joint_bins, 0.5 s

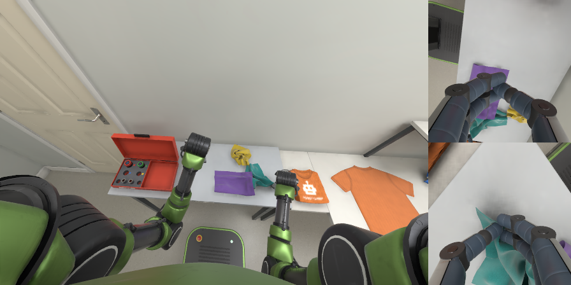R joints 14 -13 112 -17 -63 -153, 427 -335 49, 0 0 -100, -79 61 0, 0, tips 0 -5 145, 12 5 148, -12 6 147. L joints -24 5 131 -22 -100 -156, 457 96 252, 0 0 -100, 98 18 0, 0, tips 0 0 143, 12 -1 145, -12 -1 146. Torso joints 685. Base. Camera 106 6 881, 59 5 -81, 8 -100 0

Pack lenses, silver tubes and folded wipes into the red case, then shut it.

129 128 128 129 127 127 0 128 128 128 128 128 128 128 128 128 128 128 127 128 129 128 0 128 135 132 128 123 131 128 122 131 128 128 128 128
